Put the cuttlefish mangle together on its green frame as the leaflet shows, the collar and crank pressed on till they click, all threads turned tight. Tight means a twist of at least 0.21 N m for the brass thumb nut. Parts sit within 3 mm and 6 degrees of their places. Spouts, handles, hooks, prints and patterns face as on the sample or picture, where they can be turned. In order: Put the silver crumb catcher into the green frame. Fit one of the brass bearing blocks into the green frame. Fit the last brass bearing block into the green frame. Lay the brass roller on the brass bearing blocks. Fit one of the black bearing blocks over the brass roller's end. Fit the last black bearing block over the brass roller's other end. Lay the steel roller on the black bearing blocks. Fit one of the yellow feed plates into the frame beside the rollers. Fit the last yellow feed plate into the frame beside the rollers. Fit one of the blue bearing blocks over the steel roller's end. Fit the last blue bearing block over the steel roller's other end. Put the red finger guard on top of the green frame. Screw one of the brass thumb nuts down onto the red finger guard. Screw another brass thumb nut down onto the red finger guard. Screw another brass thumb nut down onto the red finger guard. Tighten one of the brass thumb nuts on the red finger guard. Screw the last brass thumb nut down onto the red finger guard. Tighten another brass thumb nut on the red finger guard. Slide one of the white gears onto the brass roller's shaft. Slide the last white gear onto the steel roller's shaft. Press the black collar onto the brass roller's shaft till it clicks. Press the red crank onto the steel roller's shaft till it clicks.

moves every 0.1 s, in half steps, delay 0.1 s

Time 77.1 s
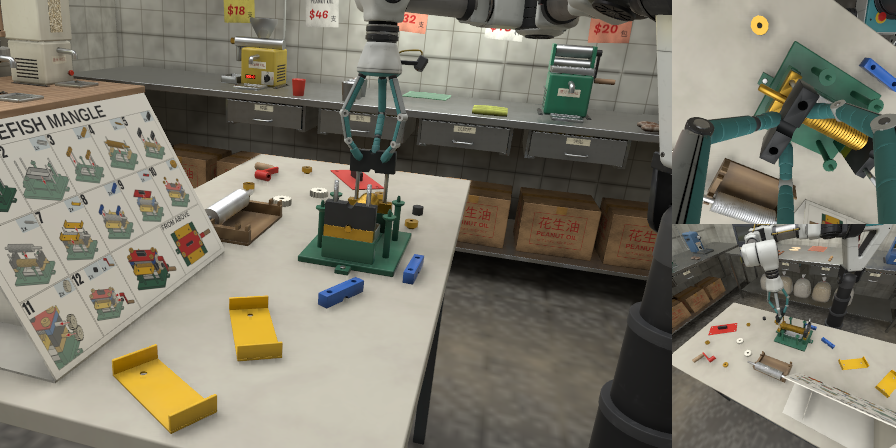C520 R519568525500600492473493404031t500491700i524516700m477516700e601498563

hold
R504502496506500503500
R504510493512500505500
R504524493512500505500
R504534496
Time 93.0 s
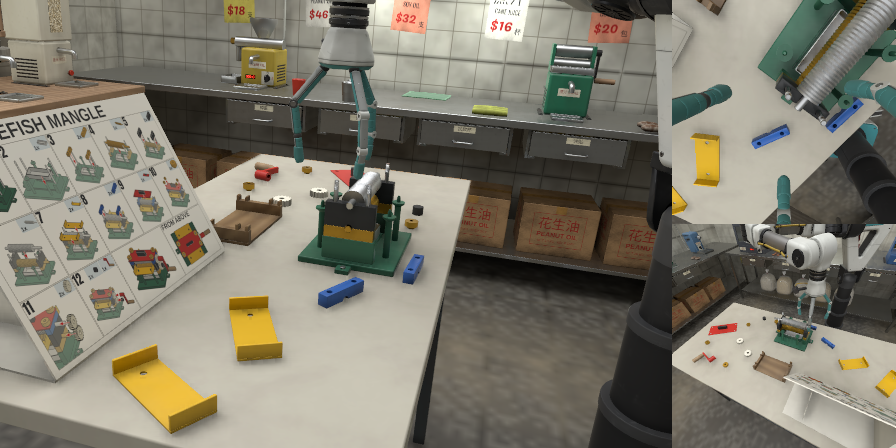C520 R499561476500600499599500489140t500429700i569539700m431540700e545477547

R429552377500478503500t500484500i513507500m488507500
R430562378500478503500t500487500
R432564379499478501500i503502500
R432564379499478501500t500498500
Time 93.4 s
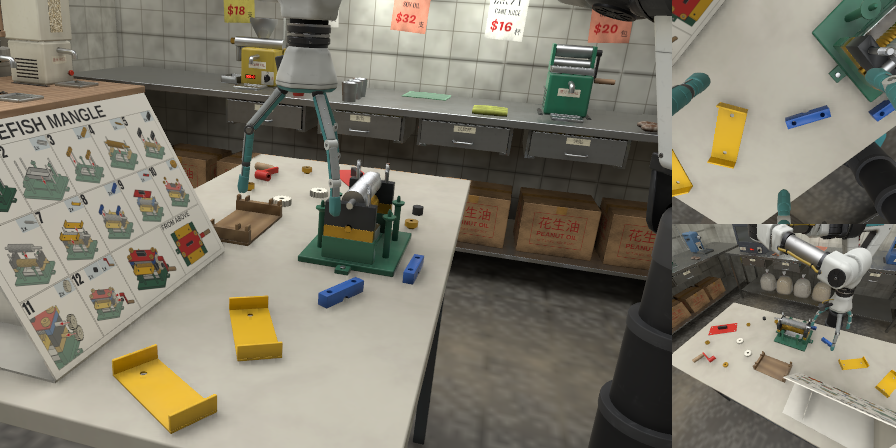C520 R485570454500600500600500504175t500409700i584548700m417548700e523475526

R432566379499478501500i498499500m501499500
R435564382500478503500i497498500m502499500
R438562388500480503500i496498500m503498500
R450560410500484503500m503499500e458536401
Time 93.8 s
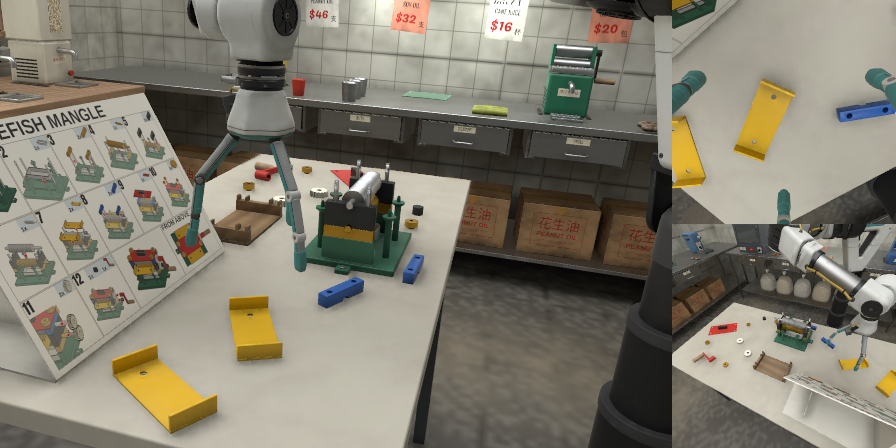C520 R473583432501600500598499517173t500409700i581547700m419547700e510481504

R465560435499488501500
R482550467
R494538486
R500518497
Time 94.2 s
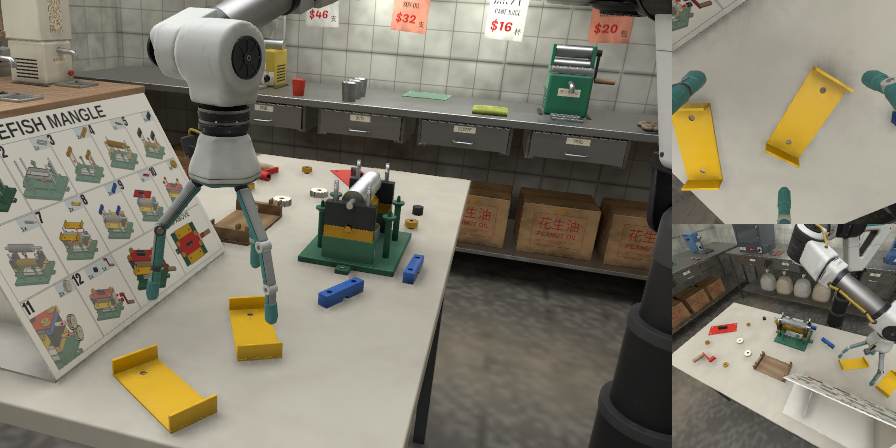C520 R466593421501600500597499524170t500409700i579546700m421546700e506487493

R504506498500498503500
hold
hold
R501498499
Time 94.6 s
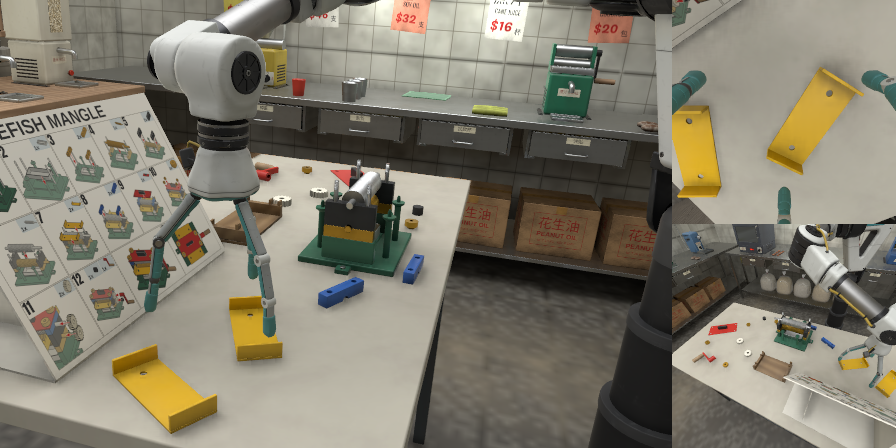C520 R466595421500600500597500525170t500409700i579546700m421546700e506487493

hold
R501506499500502500500
R503516500
R503528500
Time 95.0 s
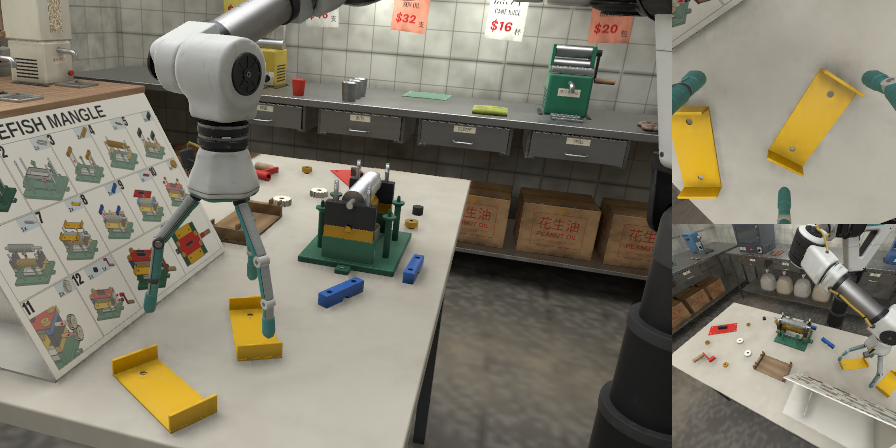C520 R466596421500600500597500524170t500409700i579546700m421546700e506488493

R503536500
R503534500
R503528497
hold
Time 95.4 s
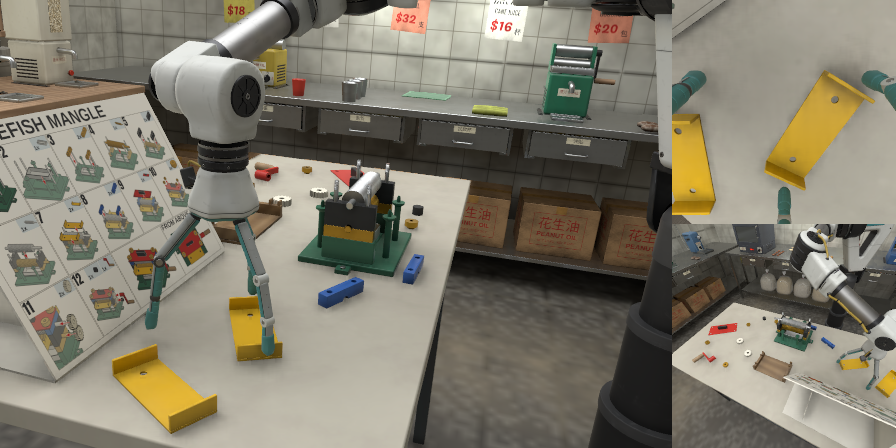C520 R466603421500600500597500524170t500409700i579546700m421546700e506492492

R504506498
hold
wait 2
Ri494497500m505497500
Ri491495501m508495501
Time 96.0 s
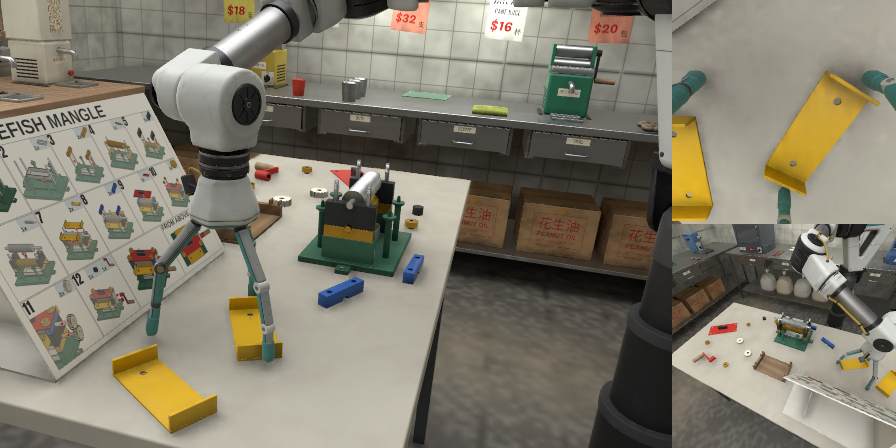C520 R466604421500600500597500524169t500409700i579546700m421546700e506492491

Ri490494501m508495501
Ri490494501m509495501
Ri490494500m508495500
Ri487494501m509496500
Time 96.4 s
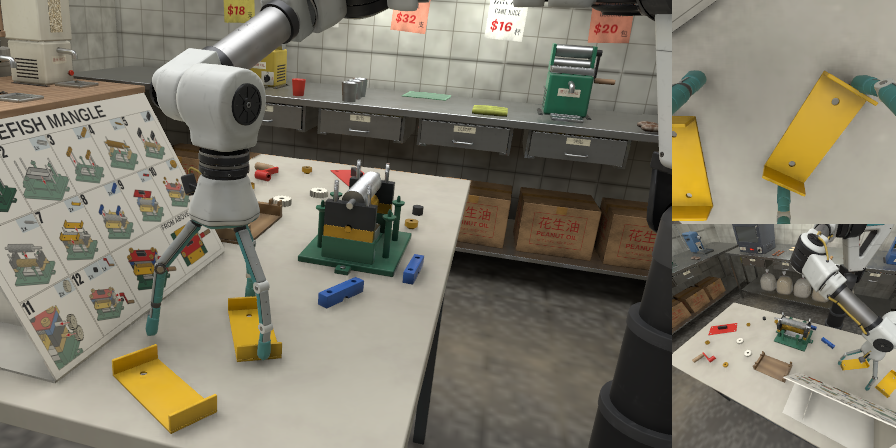C520 R466604421500600500597500524156t500409700i570538700m429540701e506492491

Ri486496501
Ri488498501m510498501
Ri489499501m511498502
Ri490500501m512497502
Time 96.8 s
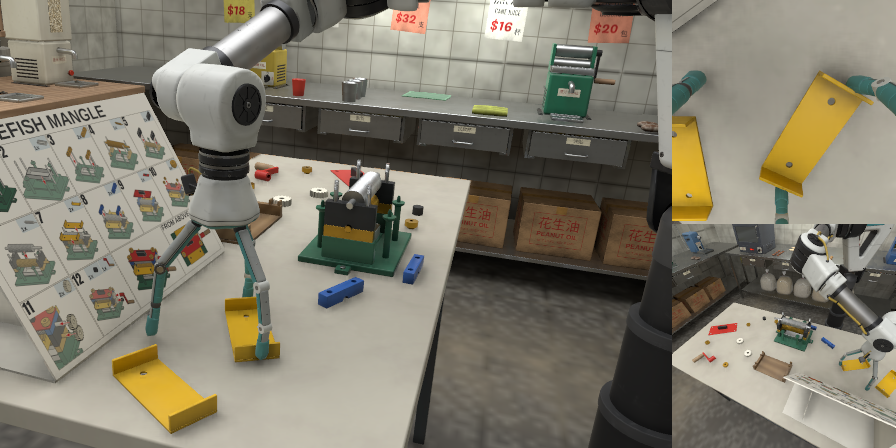C520 R466604421500600500597500524154t500409700i568536700m427539699e506492491

hold
hold
R503486500
R503474503500502500500
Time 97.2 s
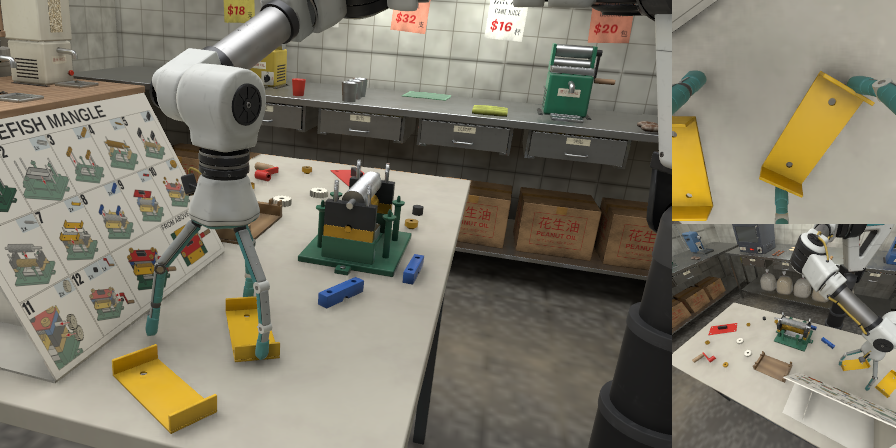C520 R466603422500600500597500524154t500409700i568537700m427539699e506492492

R513454515500504500500
R525438532500508500500
R542422558500512500500
R555412579500516500500
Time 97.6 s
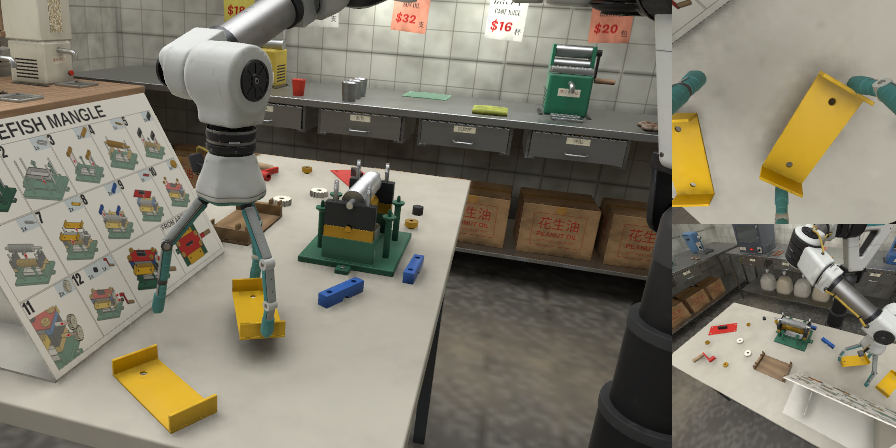C520 R470594427500600500598500520154t500409700i568537700m427538699e508486500

R564406592500518500500
R569402596501520499500e562450612
R570402598500520497500e572454610
R572404599500520497500
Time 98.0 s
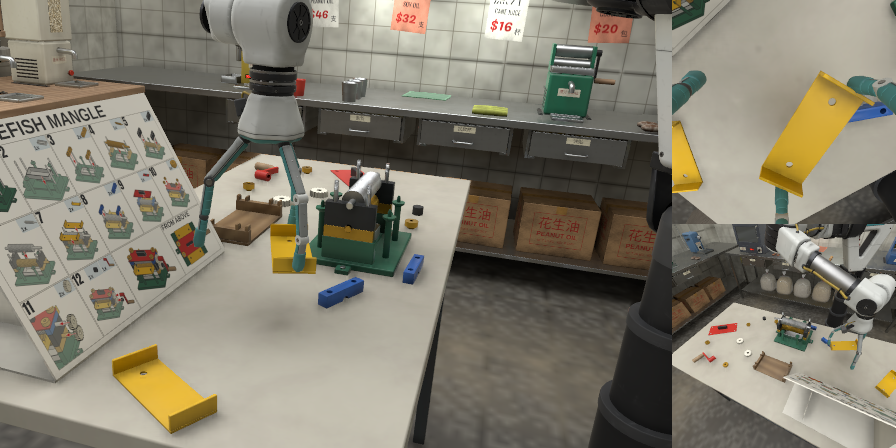C520 R481577444499600500600501508154t500409700i568537699m428538699e519477520

R575414605501522499500
R576424609501522499500
R581440616503522497500
R584454618503522497500
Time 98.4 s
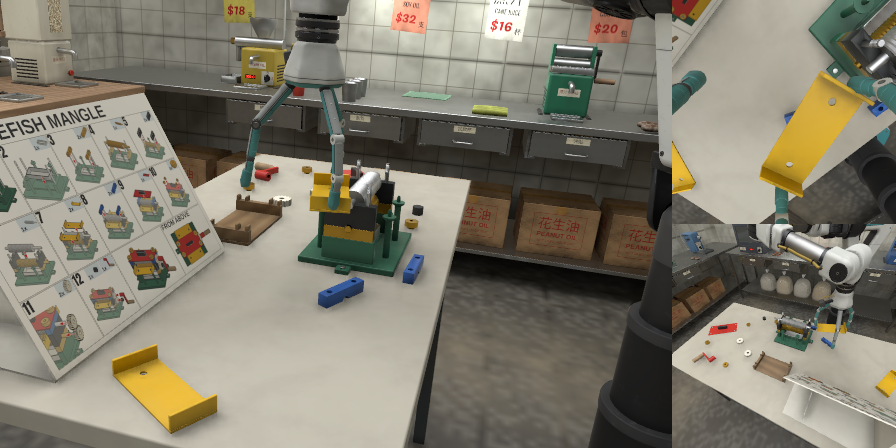C520 R494563464499600499600501494154t500409700i568537699m428538699e537475541

R585472623501520499500
R587484624501520499500
R585496620501520499500
R579508612501518499500
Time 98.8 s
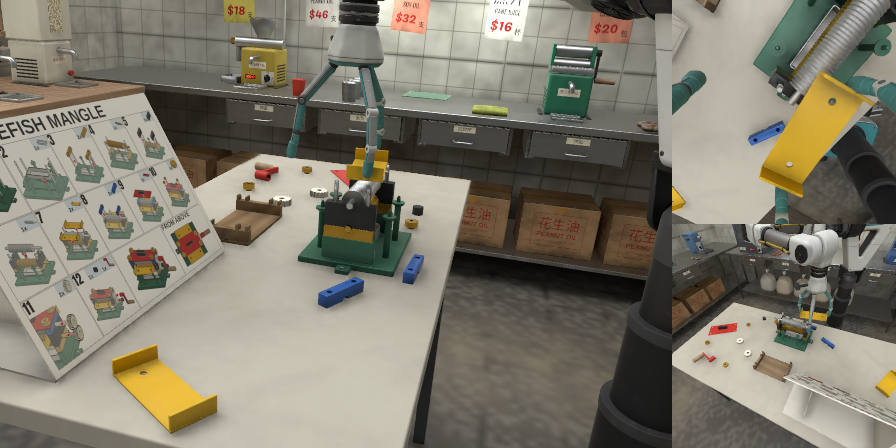C520 R509560487499600499598501482154t500409700i568537699m428538699e564483557

R566528591501516499500e629558535
R549544567501512499500e603550522
R533560541
R518564522501504499500
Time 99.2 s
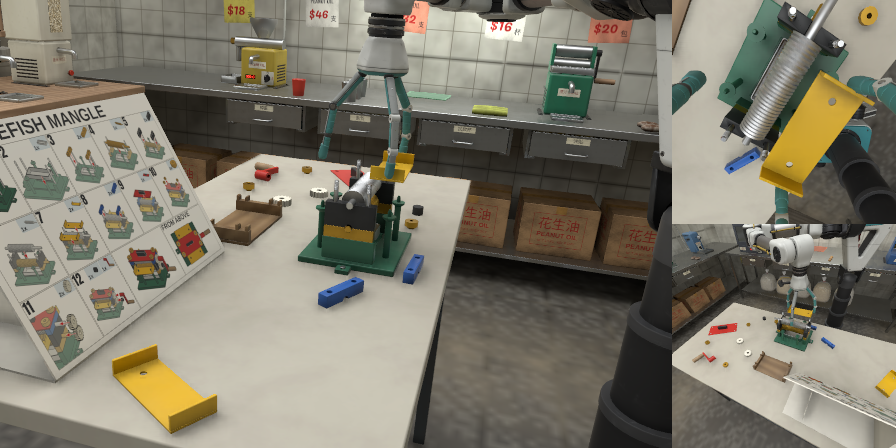C520 R518567501499600499596500474154t500409700i568537699m428538699e583492562

R509556508
R504540501
R504520498
hold
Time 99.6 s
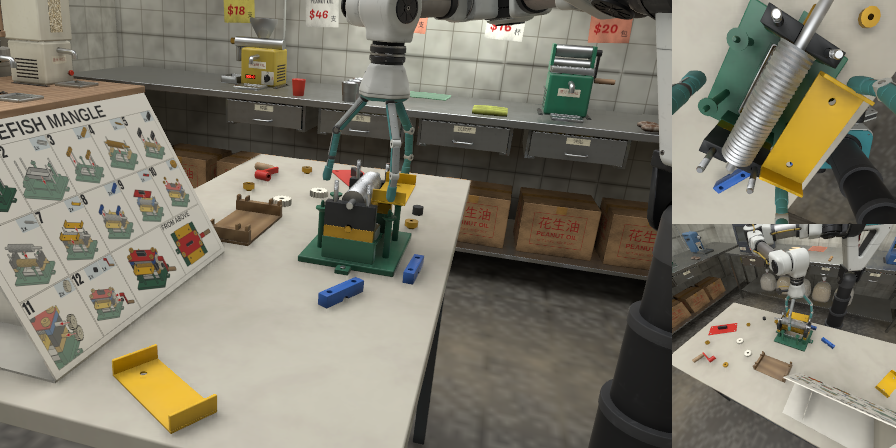C520 R520576502500600500596500473154t500409700i568537699m428538699e584492562

hold
R501498499
hold
hold
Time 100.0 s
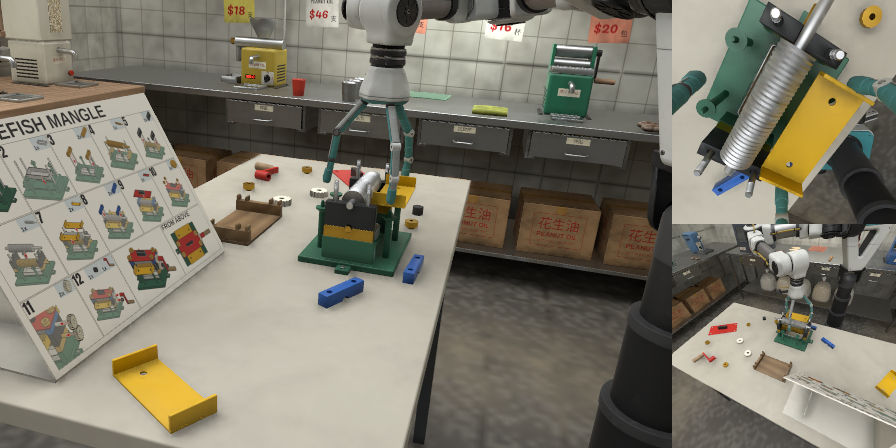C520 R519576502500600500596500473154t500409700i568537699m428538699e584492562

R504502498
R506510500
R506514500503502500500
R504516501
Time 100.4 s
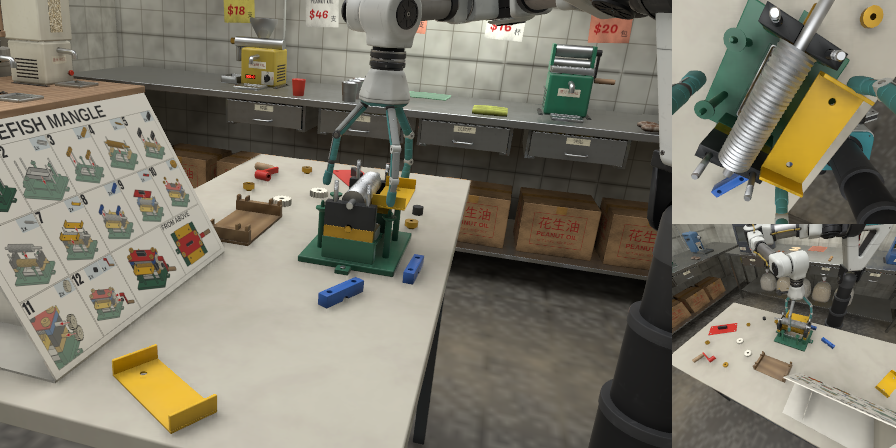C520 R520578503500600500596500473154t500409700i568537699m428538699e584492562

R503516500
R501516499
R501514499
R503512497
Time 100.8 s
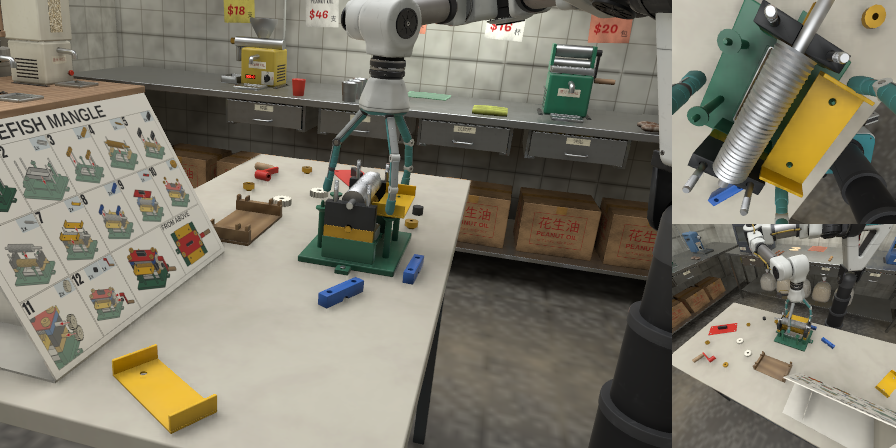C520 R520581503500600501596500472154t500409700i568537699m428538699e583492562

hold
hold
hold
Ri495499501m506499501
R501496499i500501500m500501500
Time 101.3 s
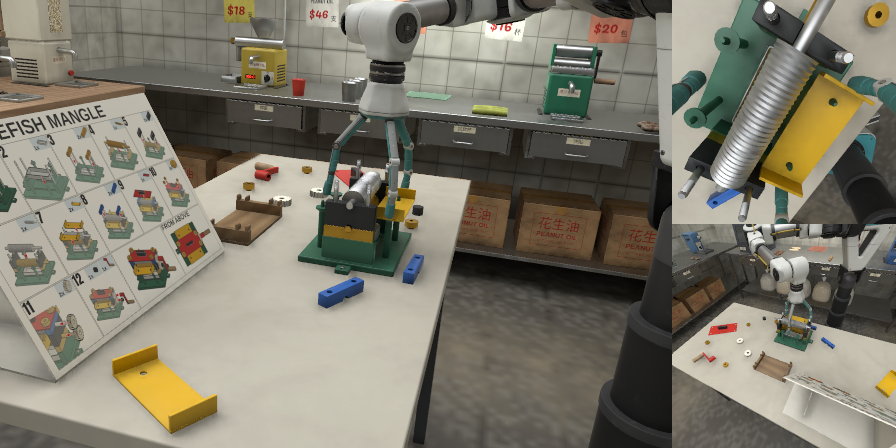C520 R520582503500600501596500472157t500408700i569538699m426539699e583492562

Rt500499500i501501500m499501500
Rt500498500i501501500m499501500
R503488497t500497500i502501500m498501500
R500476492500498500500t500497500i502501500m498501500
R489464476500494500500i504503500m496503500
R476456456500490500500i507505500m495505500
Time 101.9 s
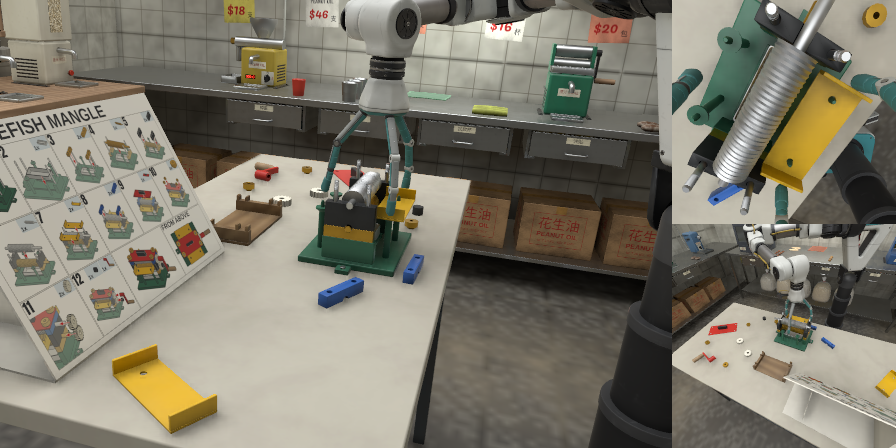C520 R519579502500600501596500473164t500404700i573540699m423541699e582491562

R458452425500482500500t500502500i506505500
R444450402500476500500t500503500i504504500m499502501
R435452385500472500500t500504500
R430456378500470500500
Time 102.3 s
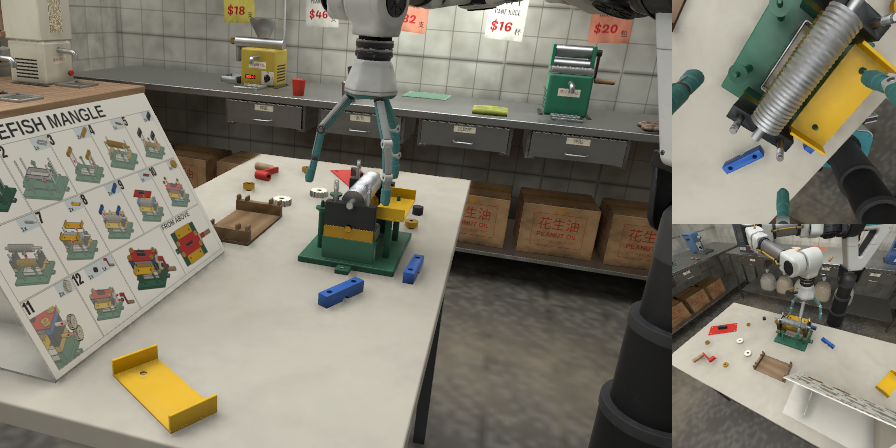C520 R510570487500600501599500486171t500408700i579546699m420545700e561483556

R427464373500468500500m501501500e363442422
R426474371499468501500e372446412
R426488371499468501500
R426502371497468500500
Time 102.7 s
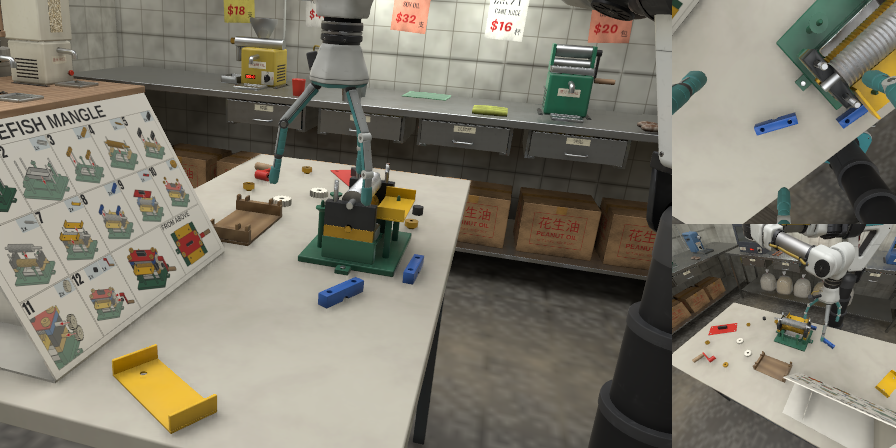C520 R496566464500600501600500506170t500409700i579546699m421546700e536473539

R427518373497468500500
R427528373499468501500
R429534374499468501500
R429536374499468501500e426514380
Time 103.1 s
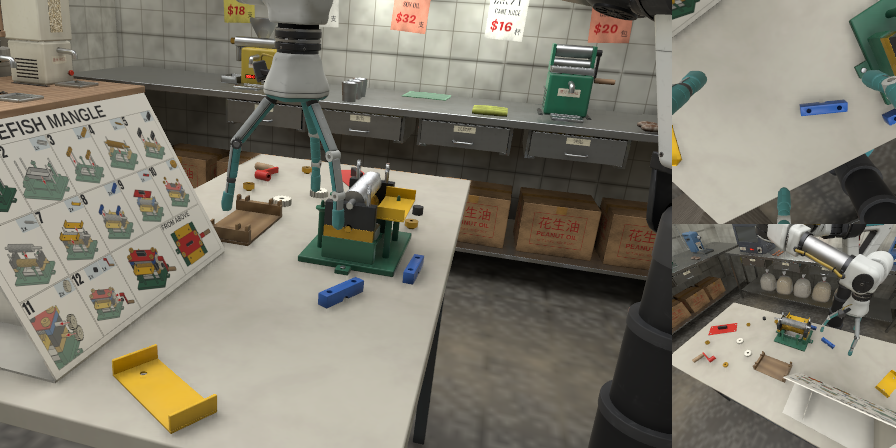C520 R483570441501600501597499526170t500409700i579546699m421546700e517473517

R429536374499470501500
R427536375499470501500
R427536375497470503500
R427536375497470503500
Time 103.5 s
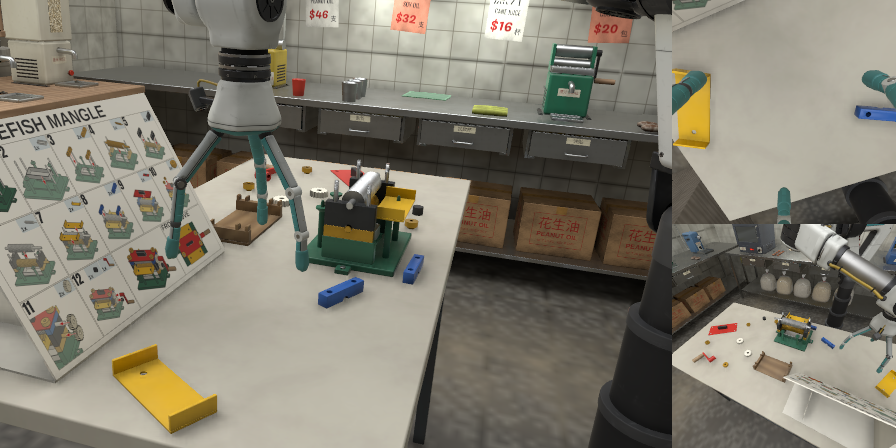C520 R469577418501600501590498544170t500409700i579546699m421546700e506477493

R429536374497468503500
R430536375500468503500
R432536379500470503500
R435536388499472504500
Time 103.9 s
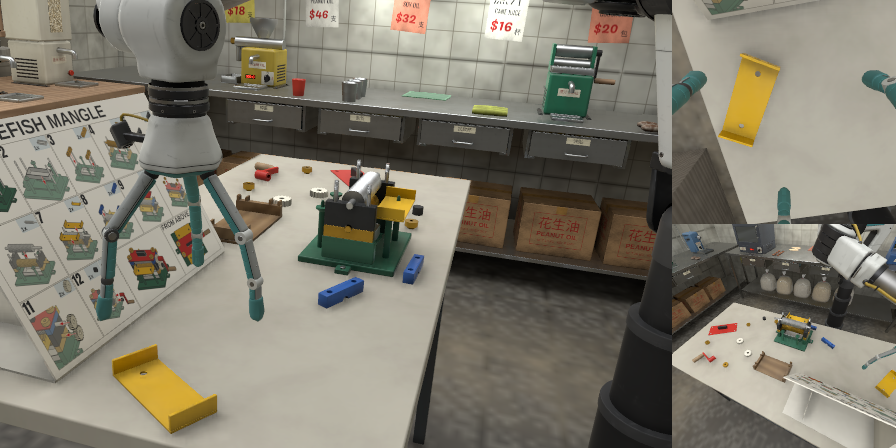C520 R456584396501600501579499561170t500409700i579546699m421546700e502487467

R447540410497478503500
R462544435497484503500
R480542465
R491534486500496503500
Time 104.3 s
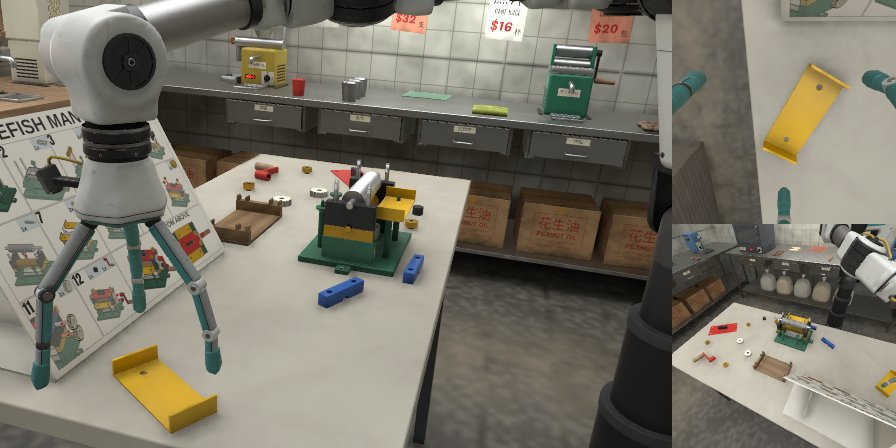C520 R448592382501600500572499569170t500409700i579546699m421546700e505496447

R497518497
hold
hold
hold
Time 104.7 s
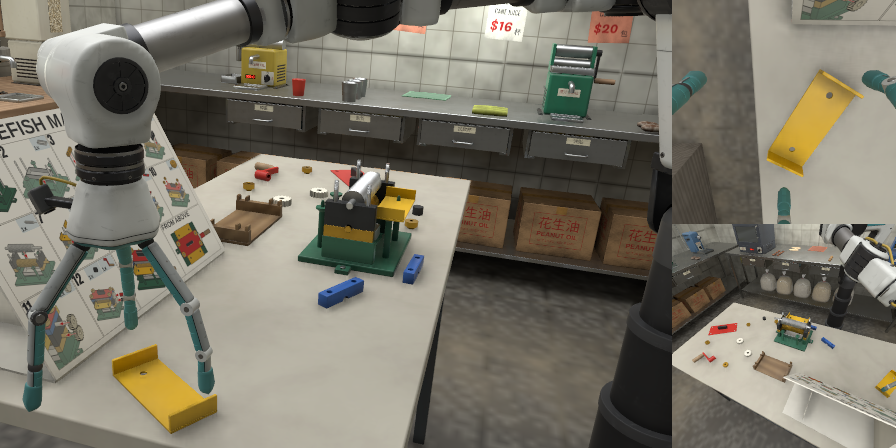C520 R447595382500600500572500570170t500409700i579546699m421546700e506498446

hold
hold
hold
R504496501
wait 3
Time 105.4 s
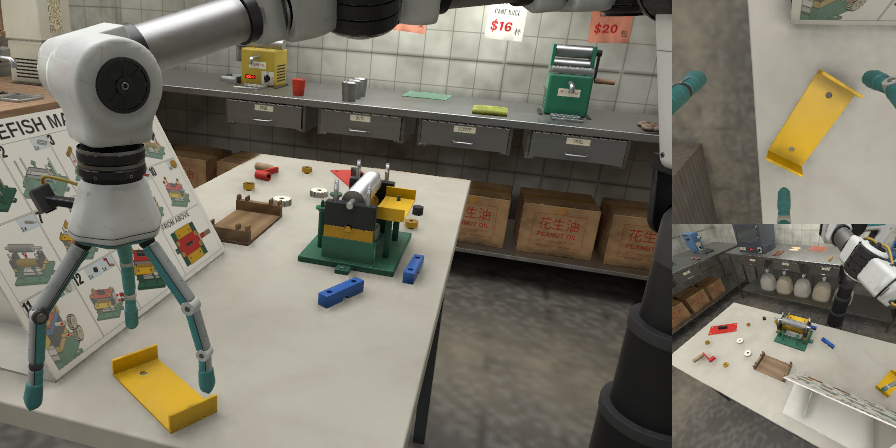C520 R447595382500600500572500570170t500409700i579546699m421546700e506498446

hold
R504508498
R506518497
R506530497
R506534497
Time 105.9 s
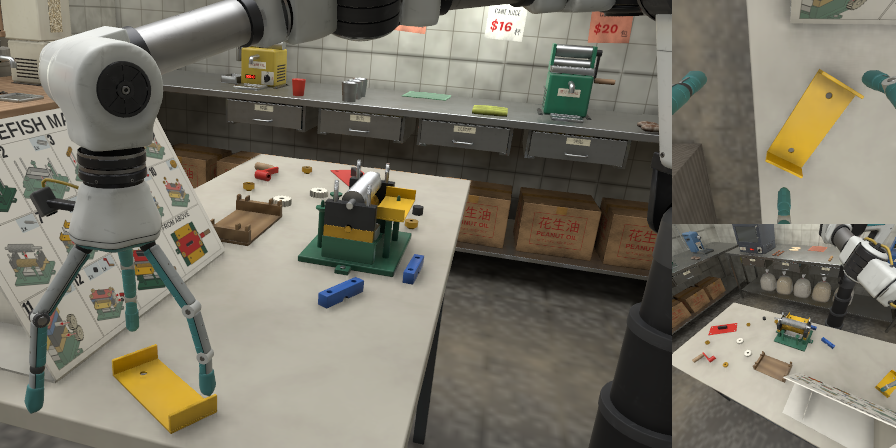C520 R448597382500600500572500570170t500409700i579546699m421546700e506500445

R504534498
R503528500
R503516500
hold
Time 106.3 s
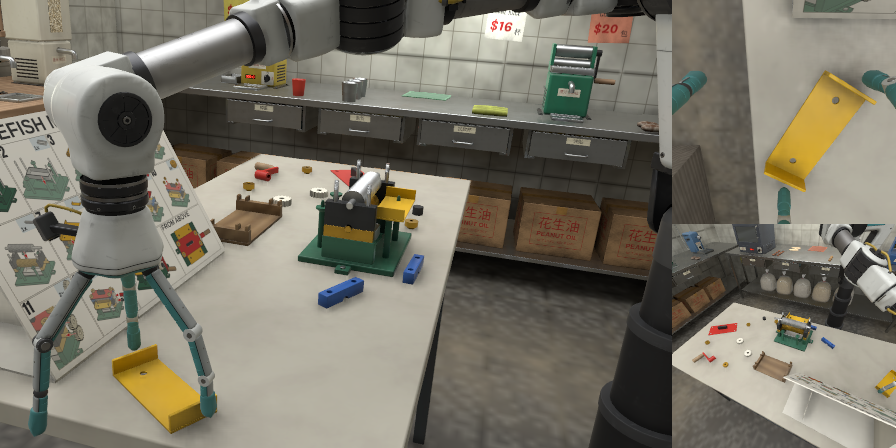C520 R448603382500600500572500570170t500409700i579546699m421546700e507503443

hold
hold
Ri493496500m506496500
Ri489494502m510494502
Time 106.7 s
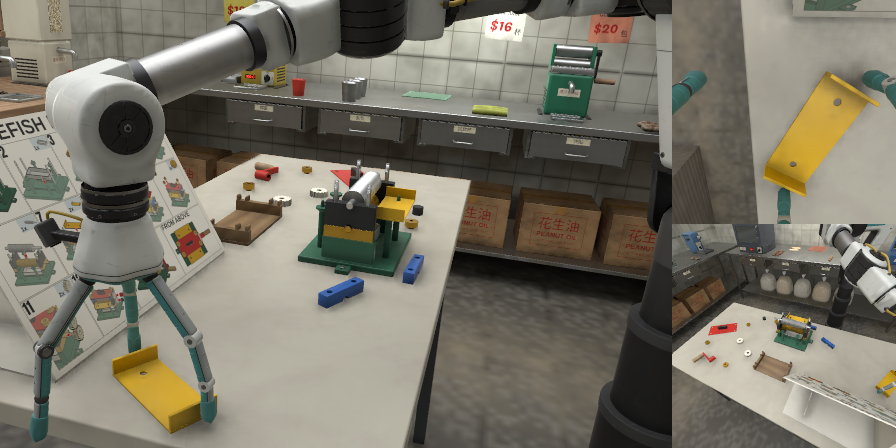C520 R448604382500600500572500570167t500409700i577544699m423545700e507504443

Ri489494501m510494501
Ri489494501m510495501
Ri489494501m509495500
Ri485494501m510496501
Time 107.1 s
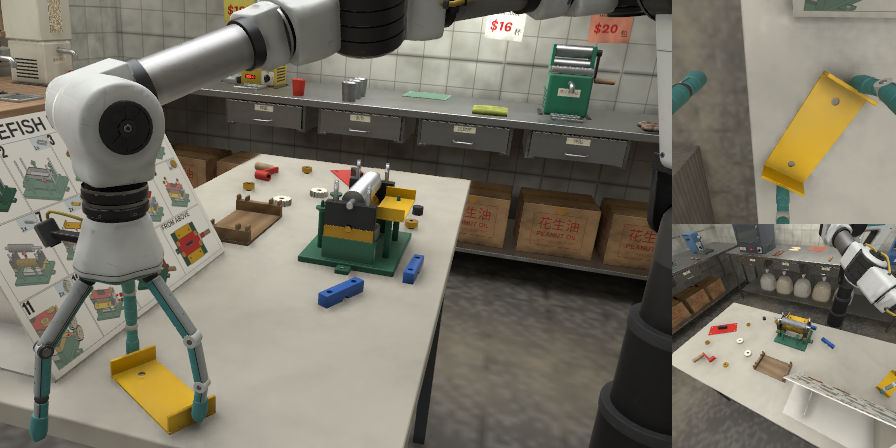C520 R448604382500600500572500570154t500409700i570537700m429539700e507504443

Ri483495501
Ri485497501m511499501
Ri487499501m513499501
Ri489500501m514498502
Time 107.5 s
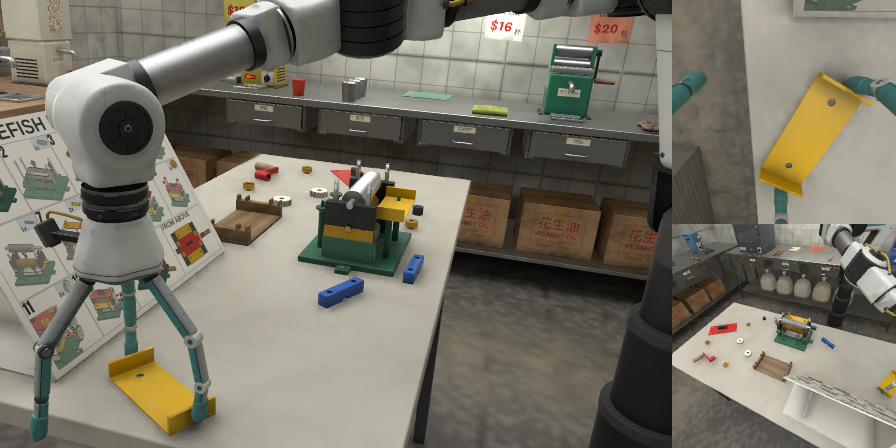C520 R448604382500600500572500570153t500409700i567535700m427538699e507504444

hold
hold
R504486501
R507476504500498500500
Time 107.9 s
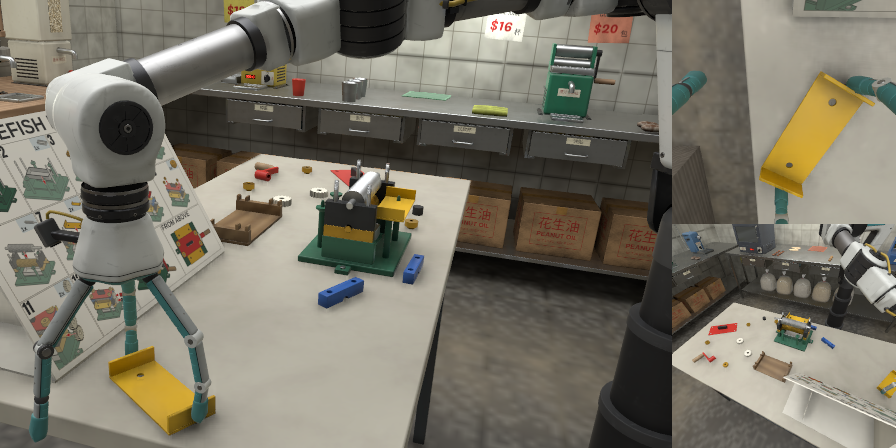C520 R448604382500600500572500570154t500409700i567536699m427538699e507503444

R514460521500490500500
R524452542500480500500
R537444572500466500500
R550444596500452500500
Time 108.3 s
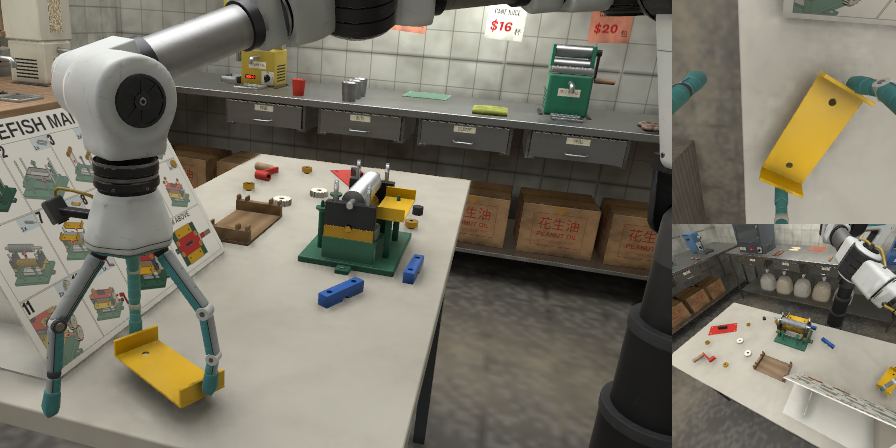C520 R451596388499600500564500577154t500409700i567536699m427538699e504496456

R558442614501444499500e494440645
R564442619501440499500e507440646
R564440622500438497500
R566440623500438497500
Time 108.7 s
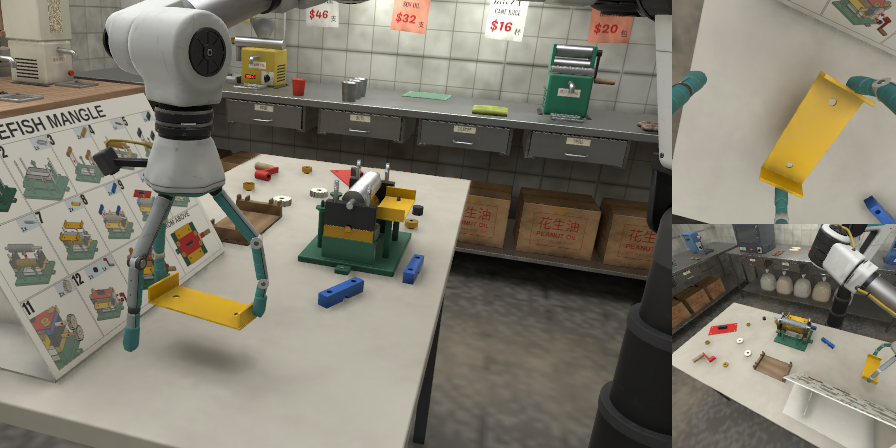C520 R461586410499600500532501595154t500409700i567536699m427538699e504485484

R566442623503438497500
R564442622501436499500
R564440622501436499500
R564440622501438499500
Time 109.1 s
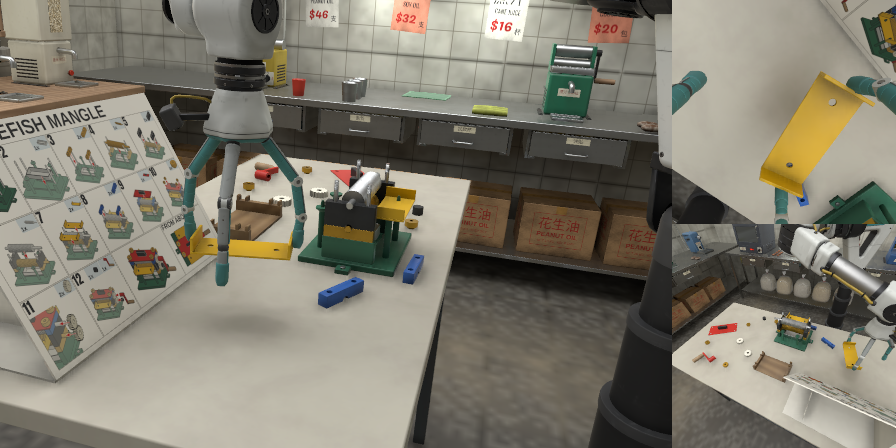C520 R472576432499600499493501600154t500409700i568536699m427538699e512478509

R564440622503438497500e574474617
R564442622503438497500
R564446622501438499500
R566452623501438499500
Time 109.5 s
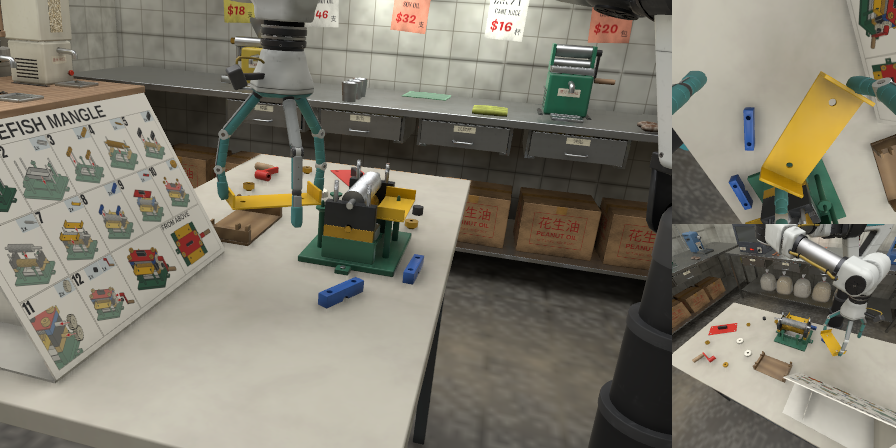C520 R483566455499600499456500590154t500409700i568536699m427538699e527475531

R567460628501438499500
R567468628501436499500
R567478630501436499500
R566486629503438500500
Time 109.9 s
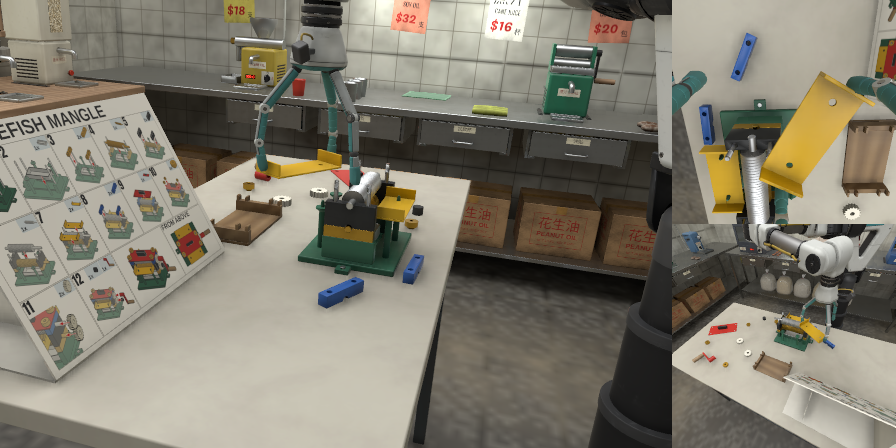C520 R495560478499600499425500566154t500409700i568536699m427538699e549479549

R566498623503440500500
R561510614501444499500
R549528592501456499500
R537546567501468499500
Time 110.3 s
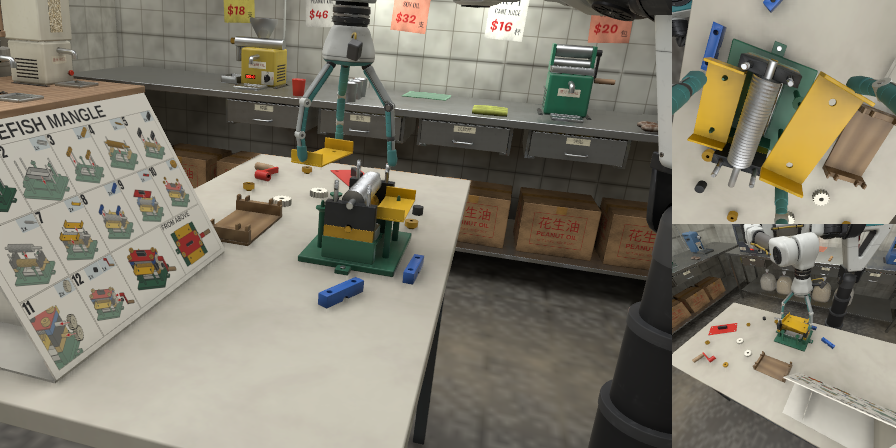C520 R505562500500600499407500537154t500409700i568536699m427538699e571487560

R523560540503480500500
R514564521503488500500
R506552508503494500500
R504536501
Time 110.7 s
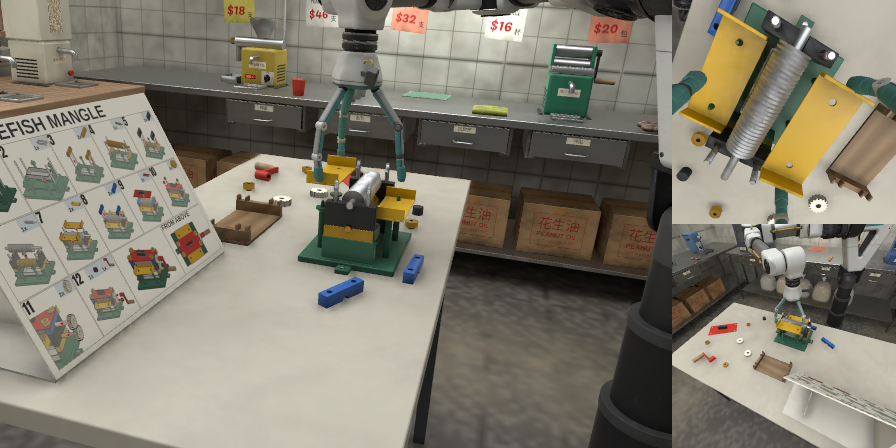C520 R508573506500600500404500527154t500409700i568536699m427538699e576489561

R503520500
hold
hold
R503496497
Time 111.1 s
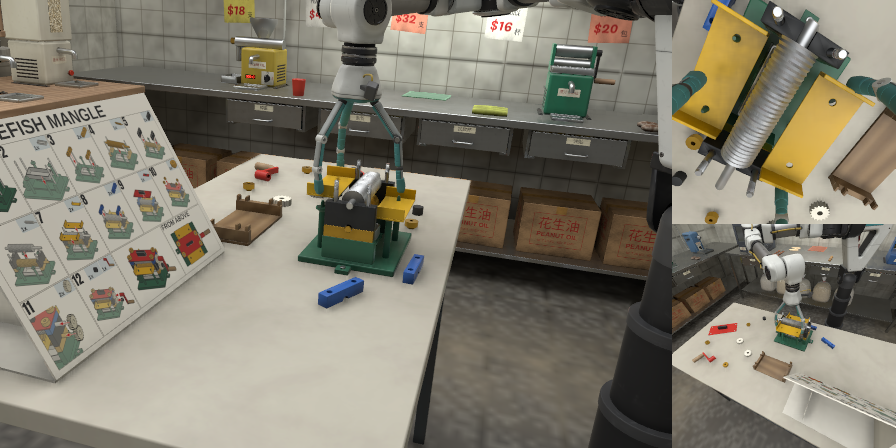C520 R508576506500600500404500527154t500409700i568536699m427538699e576489561

hold
hold
hold
hold
R501496496
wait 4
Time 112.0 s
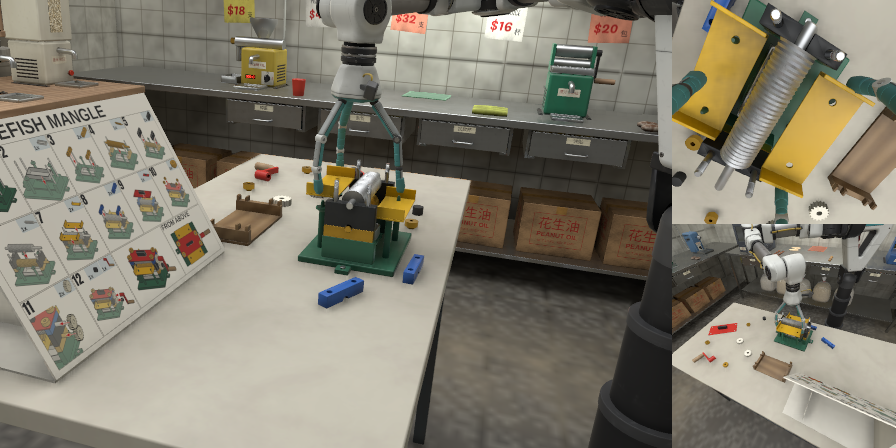C520 R508576506500600500404500527154t500409700i568536699m427538699e575489561

R501504496499500501500
R500510494499502504500
R501516496
R503516497
R503518497
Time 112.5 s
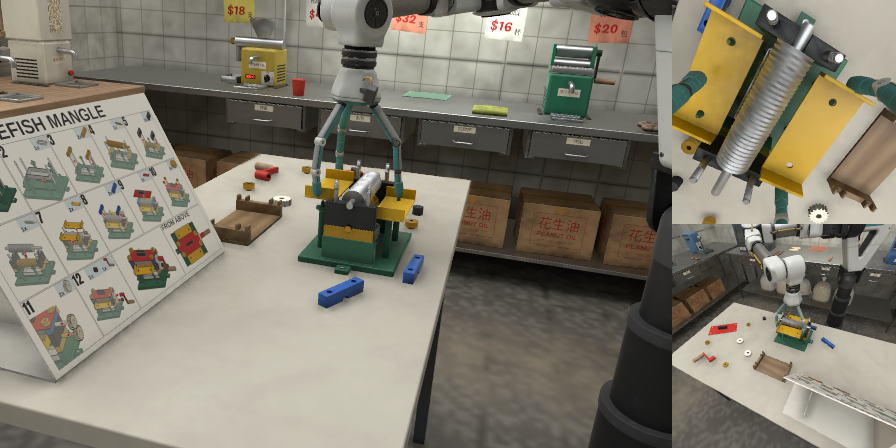C520 R507578505499600500404499528154t500409700i568536699m427538699e576489561

R501516499
R501516499
R501512499
R503506497
